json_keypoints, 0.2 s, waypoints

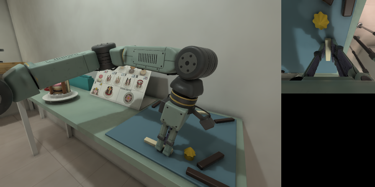R 409 -436 30, 5 20 -98, -97 25 0, 17. Base. Camera 82 -474 295, 89 33 -32, 35 -94 2
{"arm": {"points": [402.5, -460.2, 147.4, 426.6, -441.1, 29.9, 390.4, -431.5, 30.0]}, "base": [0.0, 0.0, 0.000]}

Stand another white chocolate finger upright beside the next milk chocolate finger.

{"arm": {"points": [391.1, -432.5, 165.0, 413.9, -413.2, 47.5, 380.6, -404.3, 47.5]}, "base": [0.1, -0.4, 0.000]}
